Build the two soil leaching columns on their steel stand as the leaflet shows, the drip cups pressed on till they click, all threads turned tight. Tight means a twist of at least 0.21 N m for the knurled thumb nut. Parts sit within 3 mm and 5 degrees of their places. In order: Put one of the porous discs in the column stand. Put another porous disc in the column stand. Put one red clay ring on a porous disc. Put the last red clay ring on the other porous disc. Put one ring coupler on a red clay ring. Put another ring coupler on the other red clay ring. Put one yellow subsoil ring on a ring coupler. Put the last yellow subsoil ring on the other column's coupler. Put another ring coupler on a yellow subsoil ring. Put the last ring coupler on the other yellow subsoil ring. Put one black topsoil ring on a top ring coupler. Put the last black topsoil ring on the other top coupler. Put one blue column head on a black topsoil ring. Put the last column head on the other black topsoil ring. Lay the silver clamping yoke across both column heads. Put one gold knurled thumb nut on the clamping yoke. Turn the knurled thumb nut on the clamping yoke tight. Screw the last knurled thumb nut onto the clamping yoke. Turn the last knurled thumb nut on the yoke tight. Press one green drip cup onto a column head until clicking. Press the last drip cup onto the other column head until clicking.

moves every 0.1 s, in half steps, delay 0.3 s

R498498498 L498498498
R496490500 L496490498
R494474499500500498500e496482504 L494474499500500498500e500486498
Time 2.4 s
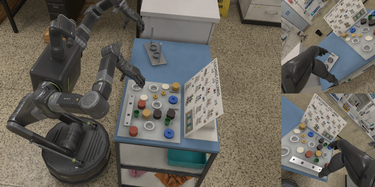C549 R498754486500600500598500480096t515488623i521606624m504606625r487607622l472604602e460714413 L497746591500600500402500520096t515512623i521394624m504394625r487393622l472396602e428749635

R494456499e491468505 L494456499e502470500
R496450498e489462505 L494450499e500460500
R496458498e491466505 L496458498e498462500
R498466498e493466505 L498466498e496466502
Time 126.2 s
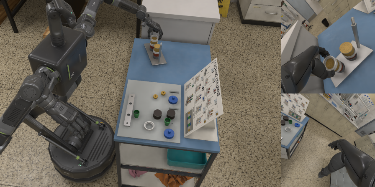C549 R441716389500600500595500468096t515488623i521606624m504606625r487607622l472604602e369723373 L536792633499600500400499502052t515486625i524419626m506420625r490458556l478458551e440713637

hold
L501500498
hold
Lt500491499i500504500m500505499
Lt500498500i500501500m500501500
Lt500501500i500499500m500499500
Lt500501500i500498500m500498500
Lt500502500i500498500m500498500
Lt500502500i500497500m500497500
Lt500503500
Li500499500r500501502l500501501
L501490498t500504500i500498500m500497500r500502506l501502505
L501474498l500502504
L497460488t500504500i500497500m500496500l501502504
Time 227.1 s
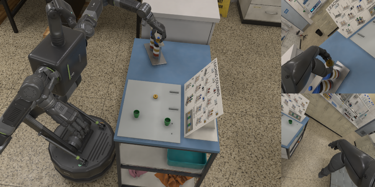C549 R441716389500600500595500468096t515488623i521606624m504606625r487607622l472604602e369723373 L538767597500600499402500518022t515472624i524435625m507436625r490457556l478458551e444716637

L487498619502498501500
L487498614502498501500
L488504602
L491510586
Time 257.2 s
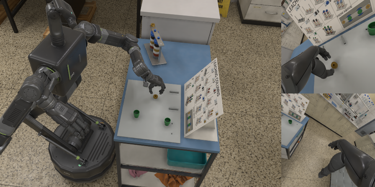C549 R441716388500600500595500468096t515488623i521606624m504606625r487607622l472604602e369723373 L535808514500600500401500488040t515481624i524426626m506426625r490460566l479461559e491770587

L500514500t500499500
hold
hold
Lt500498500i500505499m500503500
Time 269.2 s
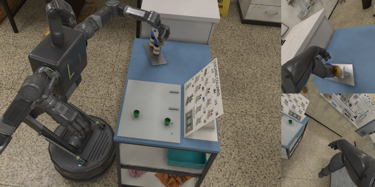C549 R441716389500600500595500468096t515488623i521606624m504606625r487607622l472604602e369723373 L548773606500600500428500430033t513477624i524429625m506429625r490460564l479461558e464735631

L523500458e535524476
L498502455t506504501
L476502459t505507502
L461502480t502509502
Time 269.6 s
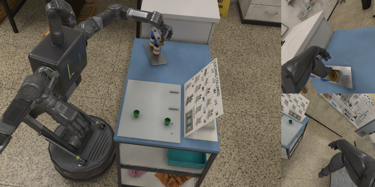C549 R441715389500600500595500468096t515488623i521606624m504606625r487607622l472604602e369723373 L553773603500600500428500430028t513472623i524429625m506429625r490460564l479461558e468739627

L455500502t498509502
L465498526t497505501
L480498541t494502500
L504498545t494498499
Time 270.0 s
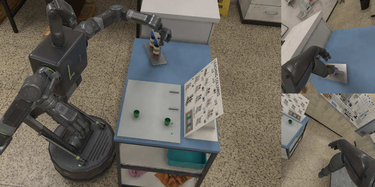C549 R441716388500600500595500468096t515488623i521606624m504606625r487607622l472604602e369723373 L549773597500600500428500430034t521478625i524429625m506429625r490460564l479461558e470740627

L524498539t495494499
L540500518t498493499
L545500496t501492499
L536502472t502495499
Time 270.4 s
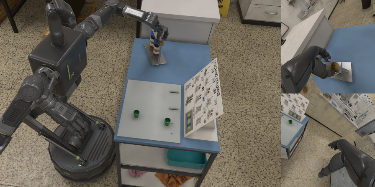C549 R441716388500600500595500468096t515488623i521606624m504606625r487607622l472604602e369723373 L546773604500600500428500430041t514485625i524429625m506429625r490460564l479461558e463734631

L521500457t506496500
L497502453t506500501
L475502458t506505501
L459502478t504509502
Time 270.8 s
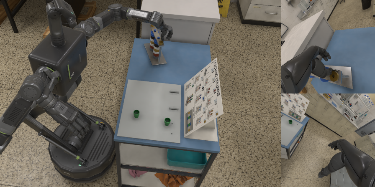C549 R441716389500600500595500468096t515488623i521606624m504606625r487607622l472604602e369723373 L553773604500600500428500430029t510473623i524429625m506429625r490460564l479461558e468739628

L452502501t500512502
L463502525t497511502
L477500542t492507501
L501500546t491501500
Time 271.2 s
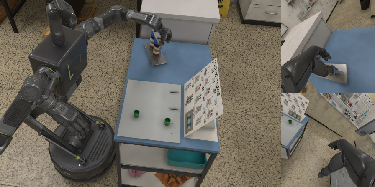C549 R441716388500600500595500468096t515488623i521606624m504606625r487607622l472604602e369723373 L549773597501600500428500431028t521472624i524429625m506429625r490460564l479461558e470741626

L524500541t492495499
L539502520t495492499
L545500498t500491499
L536500494t502493499
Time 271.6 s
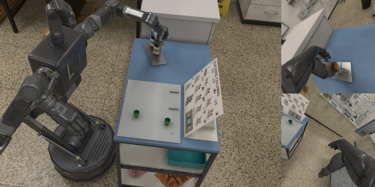C549 R441716388500600500595500468096t515488623i521606624m504606625r487607622l472604602e369723373 L546773604500600500428500430043t514487625i524429625m506429625r490460564l479461558e463735631

L525500498t506494500
L518500479t505498500
L513498455t503501500r500500501l500500501
L493498442
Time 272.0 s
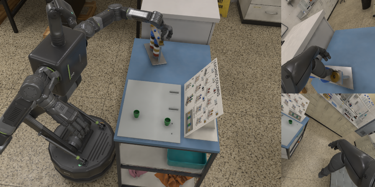C549 R441716389500600500595500468096t515488623i521606624m504606625r487607622l472604602e369723373 L553773605500600500428500431033t511477624i524429625m506429625r490460564l479461558e468739628

L467500451r500500501
L445500476
L440498502r500500501
L460498511
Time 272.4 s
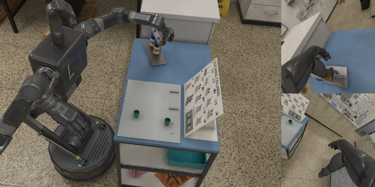C549 R441716388500600500595500468096t515488623i521606624m504606625r487607622l472604602e369723373 L554773597500600500428500430033t515477624i524429625m506429625r490460565l479461559e473743624

hold
L500500500
hold
hold
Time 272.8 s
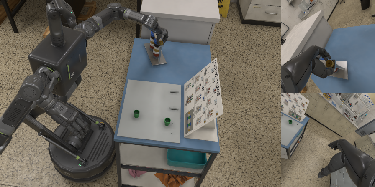C549 R441716389500600500595500468096t515488623i521606624m504606625r487607622l472604602e369723373 L544773596501600500428501430033t515477624i524429625m506429625r490460566l479461559e466738629

hold
hold
L500498500
hold
hold
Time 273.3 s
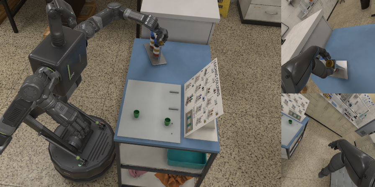C549 R441716389500600500595500468096t515488623i521606624m504606625r487607622l472604602e369723373 L545773597500600500428500430033t515477624i524429625m506429625r490460566l479461559e466738629

Lt500496500i500505500m500505500
Lt500490500i500510500m500511500
Lt500490501i500511500m500512500
Li500501500m500501500
Lt501492497i499504498m500503497r500500499l500500499
Lt502481493i498509497m500508495r500500497l501500497
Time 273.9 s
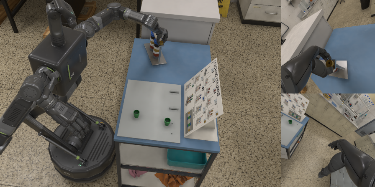C549 R441716389500600500595500468096t515488623i521606624m504606625r487607622l472604602e369723373 L545773597500600500428500430023t515473624i524434626m506435626r490460566l479461559e466738629

Lt503474489i498514495m499513494
Lt502475491r500500497l501499497
L502498501t503474490i497516495m500514495r500500497l501500498
Lr500500497l500500498
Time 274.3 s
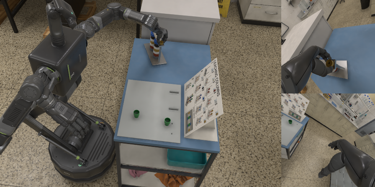C549 R441716389500600500595500468096t515488623i521606624m504606625r487607622l472604602e369723373 L544773597500600500428500430021t515471624i524434625m506435625r490460564l479461557e466738629

Lm500513495r500500497l500500498
hold
Lt502473490r500499497l500499498
L500498500500504500500
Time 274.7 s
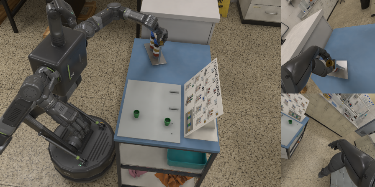C549 R441716389500600500595500468096t515488623i521606624m504606625r487607622l472604602e369723373 L544773597500600500428500430020t515471624i524435625m506437625r490460561l479461555e466738629

L500498500500524500500
L500498500500544500500r500499499l500499499
L500498500500558500500
L500498500500560500500
L500498500500560500500m500512495r499499499l500499499
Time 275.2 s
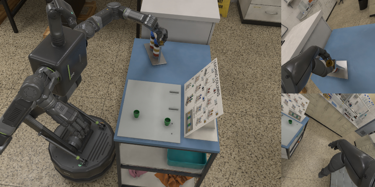C549 R441716388500600500595500468096t515488623i521606624m504606625r487607622l472604602e369723373 L545773597500600500424500435020t515471624i524435625m505437625r490459558l479460552e465737630

L500500500500562500500
L501500498500562500500
L500500500499562502500
L500500500499560502500
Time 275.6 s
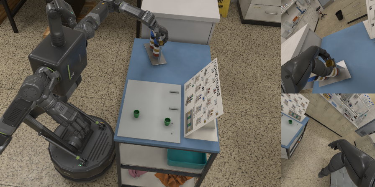C549 R441716389500600500595500468096t515488623i521606624m504606625r487607622l472604602e369723373 L545773597500600500405500470020t516471624i524435625m505437625r490458557l478458551e456725634

L500500500500560500500
L500498500498560499500
L501498498498562499500
L499498497498562499500
